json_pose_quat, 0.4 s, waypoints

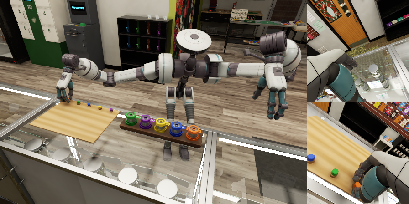R 430 -842 34, 3 -1 -100, 94 -33 4, 17, tips 22 37 153, 34 74 155, 9 75 155. L 832 172 264, 0 0 -100, -100 0 0, 119, tips 21 14 152, 30 -130 154, 6 -130 154. Base. Camera 1462 -301 678, -84 2 -54, 1 100 2
{"right": {"position": [0.430, -0.842, 0.034], "rotation": [0.016, 0.816, 0.577, 0.010], "gripper": 0.017, "thumb": [0.022, 0.037, 0.153], "index": [0.034, 0.074, 0.155], "middle": [0.009, 0.075, 0.155]}, "left": {"position": [0.832, 0.172, 0.264], "rotation": [0.000, 0.707, -0.707, 0.000], "gripper": 0.119, "thumb": [0.021, 0.014, 0.152], "index": [0.030, -0.130, 0.154], "middle": [0.006, -0.130, 0.154]}, "base": [0.000, 0.000, 0.000]}

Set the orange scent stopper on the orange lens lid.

{"right": {"gripper": 0.007, "thumb": [0.021, 0.038, 0.153], "index": [0.034, 0.068, 0.155], "middle": [0.009, 0.067, 0.155]}}
